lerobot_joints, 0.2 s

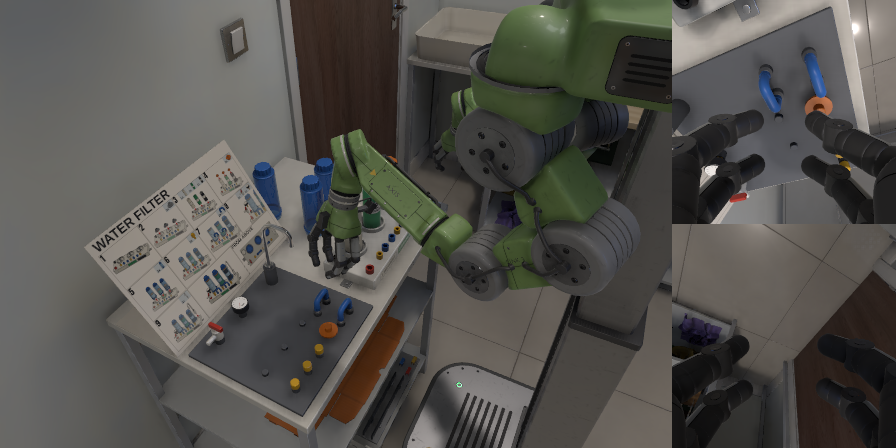R joints 40 -33 45 86 145 95 81, 344 -458 25, 17 -30 -94, 86 50 0, 47, tips 19 -32 147, 18 32 146, -18 32 147, -18 -32 147. L joints -17 -48 82 76 35 -137 39, 395 175 151, 11 25 -96, -91 41 0, 29, tips 19 22 147, 18 -22 147, -18 -22 147, -18 22 147. Torso joints 787. Base. Camera -12 793 912, 40 -64 -66, -87 -49 -5
{"right_j1.pos": 40.1, "right_j2.pos": -32.5, "right_j3.pos": 44.8, "right_j4.pos": 85.8, "right_j5.pos": 144.8, "right_j6.pos": 94.5, "right_j7.pos": 81.4, "right_grip.pos": 37, "right_thumb_x.pos": 18.9, "right_thumb_y.pos": -31.7, "right_thumb_z.pos": 147.0, "right_index_x.pos": 18.4, "right_index_y.pos": 31.5, "right_index_z.pos": 146.3, "right_middle_x.pos": -18.4, "right_middle_y.pos": 32.0, "right_middle_z.pos": 146.8, "right_ring_x.pos": -18.4, "right_ring_y.pos": -32.3, "right_ring_z.pos": 146.8, "left_j1.pos": -16.6, "left_j2.pos": -47.9, "left_j3.pos": 82.0, "left_j4.pos": 75.9, "left_j5.pos": 35.0, "left_j6.pos": -136.8, "left_j7.pos": 38.9, "left_grip.pos": 23, "left_thumb_x.pos": 18.8, "left_thumb_y.pos": 22.0, "left_thumb_z.pos": 146.9, "left_index_x.pos": 18.4, "left_index_y.pos": -22.5, "left_index_z.pos": 147.1, "left_middle_x.pos": -18.4, "left_middle_y.pos": -22.0, "left_middle_z.pos": 146.8, "left_ring_x.pos": -18.4, "left_ring_y.pos": 21.6, "left_ring_z.pos": 146.7, "t1.pos": 787.2, "forward.pos": 0.0, "left.pos": 0.0, "turn_left.pos": 0.0}

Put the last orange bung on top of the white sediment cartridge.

{"right_j1.pos": 40.1, "right_j2.pos": -32.5, "right_j3.pos": 44.8, "right_j4.pos": 85.8, "right_j5.pos": 144.8, "right_j6.pos": 94.5, "right_j7.pos": 81.4, "right_grip.pos": 37, "right_thumb_x.pos": 18.9, "right_thumb_y.pos": -31.7, "right_thumb_z.pos": 147.0, "right_index_x.pos": 18.4, "right_index_y.pos": 31.6, "right_index_z.pos": 146.2, "right_middle_x.pos": -18.4, "right_middle_y.pos": 31.7, "right_middle_z.pos": 146.7, "right_ring_x.pos": -18.4, "right_ring_y.pos": -32.7, "right_ring_z.pos": 146.8, "left_j1.pos": -12.4, "left_j2.pos": -48.7, "left_j3.pos": 78.6, "left_j4.pos": 76.5, "left_j5.pos": 30.2, "left_j6.pos": -132.7, "left_j7.pos": 41.6, "left_grip.pos": 23, "left_thumb_x.pos": 18.8, "left_thumb_y.pos": 22.9, "left_thumb_z.pos": 146.8, "left_index_x.pos": 18.4, "left_index_y.pos": -22.3, "left_index_z.pos": 146.7, "left_middle_x.pos": -18.4, "left_middle_y.pos": -22.2, "left_middle_z.pos": 146.9, "left_ring_x.pos": -18.4, "left_ring_y.pos": 21.9, "left_ring_z.pos": 146.8, "t1.pos": 787.2, "forward.pos": 0.1, "left.pos": 0.2, "turn_left.pos": 0.0}
